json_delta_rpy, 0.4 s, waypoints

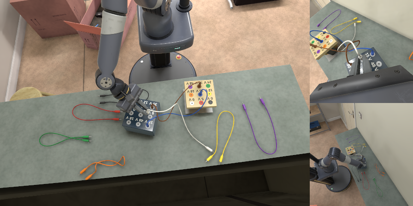R 529 -98 165, 37 54 -76, 84 -55 1, 10. Base. Camera 811 -22 968, -36 -4 -93, 9 99 -8

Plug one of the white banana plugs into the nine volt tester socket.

{"arm": {"position": {"x": 0.0, "y": 1.1, "z": -7.4}, "rotation": {"roll": -0.2, "pitch": 0.0, "yaw": 0.0}, "grip": 0.00}, "base": {"forward": 0.1, "left": -0.1, "turn_left": 0.0}}
